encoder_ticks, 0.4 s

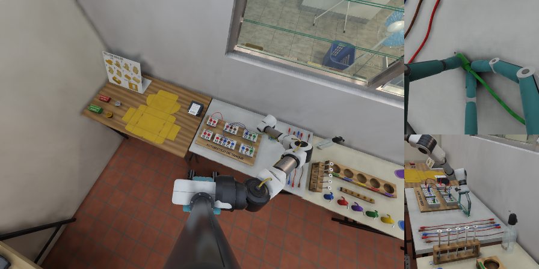R joints 68 54 -113 74 60 -70 -37, 504 -617 17, -13 -51 -85, 21 83 -52, 10, tips 0 -21 201, 6 2 200, -6 2 200. Torso joints 512. Base. Camera 32 -7 1209, 36 3 -93, 8 -100 -1
2816,2663,762,2894,2735,1252,1626,10,0,-21,201,6,2,200,-6,2,200,512,0,0,2048

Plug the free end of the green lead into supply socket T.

2808,2624,744,2873,2704,1205,1662,10,0,-18,201,5,5,199,-6,5,199,512,0,0,2048
